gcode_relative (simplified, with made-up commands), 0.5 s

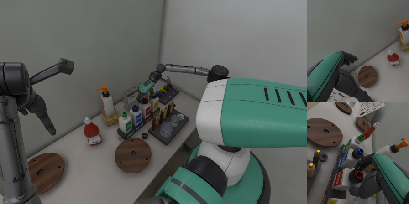R 541 -133 188, 0 0 -100, 24 97 0, 47, tips 15 16 125, 24 78 126, 7 77 126, -10 40 66, -21 39 59. L 482 352 472, 0 -1 -100, -100 0 0, 96, tips 15 12 123, 21 -106 124, 4 -106 125, -13 -107 122, -28 -104 102. Base. Camera 97 348 800, 45 -57 -69, -74 -67 7

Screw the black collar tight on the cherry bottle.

T1 G91 G1 X0.4 Y-0.1 Z-0.3 A0.1 B-0.2 C0.3 S37.4
T1 M100 (thumb) -0.2 4.9 0.0
T1 M100 (index) -1.0 -5.5 0.0
T1 M100 (middle) 0.0 -5.4 0.0
